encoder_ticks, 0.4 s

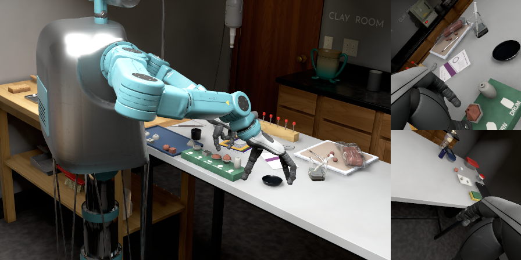R joints 77 108 -92 127 53 -52 58, 323 -504 222, 0 1 -100, 91 -42 0, 96, tips 15 -12 123, 21 106 124, 4 106 125. L joints 62 12 -91 93 24 -83 90, 457 -2 93, 1 0 -100, -100 -6 -1, 15, tips 15 -26 124, 16 -68 125, 6 -43 72. Torso joints 570. Base. Camera -394 -1588 829, 39 85 -35, 91 -41 4
2928,3280,1005,3490,2654,1455,2711,96,15,-12,123,21,106,124,4,106,125,2755,2188,1012,3103,2324,1105,3071,15,15,-26,124,16,-68,125,6,-43,72,570,0,0,2048

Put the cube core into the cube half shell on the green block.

2928,3280,1005,3490,2654,1455,2712,96,15,-12,123,21,106,124,4,106,125,2717,2359,1002,3331,2286,1010,3160,16,15,-24,124,15,-68,125,6,-43,74,570,0,0,2048
